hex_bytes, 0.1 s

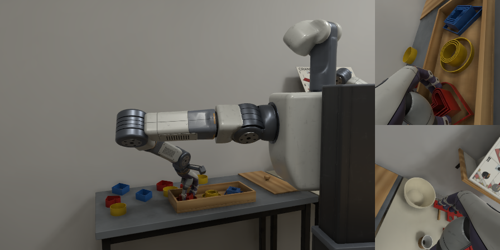R 654 140 1361, 0 100 0, -6 0 100, 96, tips 15 -12 123, 21 106 124, 4 106 125, -13 107 122, -28 104 102. L -8 440 1196, -18 98 11, -52 0 -85, 50, tips 15 -13 124, 24 -79 126, 6 -78 125, -10 -42 56, -22 -42 51. Base. Camera 1281, 0 11 99, 100 3 0

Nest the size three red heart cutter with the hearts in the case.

8008008008008008000008008008008008008008008008008008008008008008007FE7FF7F58008008005EF7FD83D8008007C38008007BC80180180880E800800800800800800
